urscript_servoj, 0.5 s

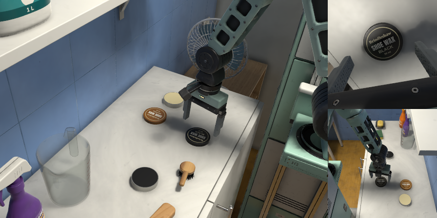R joints 79 19 -11 139 14 23 -89, 237 -447 59, 3 -1 -100, -22 -98 0, 100. Torso joints 652. Camera 1009 -213 725, -71 -33 -61, -46 88 6
servoj([1.3786, 0.3349, -0.1851, 2.4191, 0.2492, 0.3928, -1.5601])
rq_move(23)
set_torso([0.652])

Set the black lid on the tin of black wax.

servoj([1.4401, 0.4455, -0.1121, 2.4279, 0.3104, 0.2722, -1.6163])
